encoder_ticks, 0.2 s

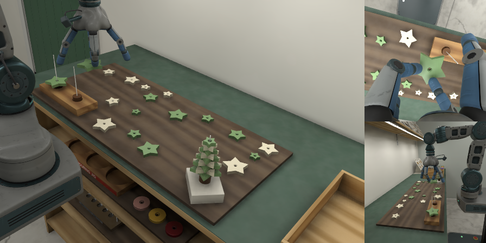R joints -70 74 -14 115 2 80 -64, 373 137 201, 0 -1 -100, 52 85 -1, 25, tips 0 -21 158, 98 0 156, 0 23 158, -97 0 156. Torso joints 563. Base. Camera -202 -710 639, 64 54 -54, 67 -74 6
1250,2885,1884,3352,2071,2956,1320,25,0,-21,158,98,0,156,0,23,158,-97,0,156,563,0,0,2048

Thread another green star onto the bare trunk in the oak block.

1190,2843,1889,3348,2039,2955,1492,10,0,2,145,99,0,155,0,-11,137,-97,0,156,564,0,0,2048
